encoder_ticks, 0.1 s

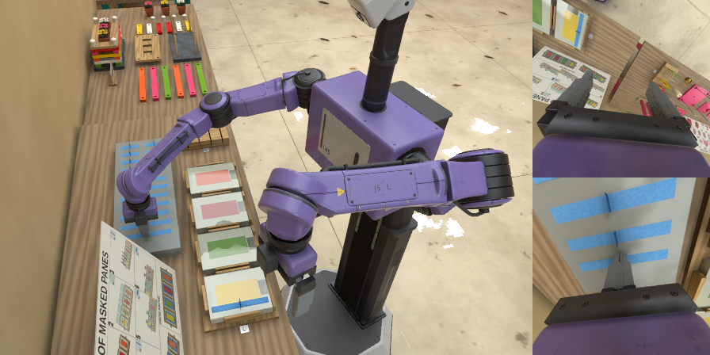R joints 76 30 90 54 -70 -91 -21, 638 -255 15, 2 -1 -100, -96 28 -2, 1. L joints 155 35 30 76 -2 -117 54, 520 334 423, 0 0 -100, 0 100 0, 94. Torso joints 806. Base. Camera 765 673 1054, -38 -63 -68, -87 49 2
2909,2387,3073,2663,1254,1012,1804,1,3816,2448,2392,2910,2020,717,2665,94,806,0,0,2048

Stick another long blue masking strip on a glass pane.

2931,2421,3064,2731,1243,1017,1838,0,3817,2449,2392,2911,2020,717,2665,94,806,0,0,2048
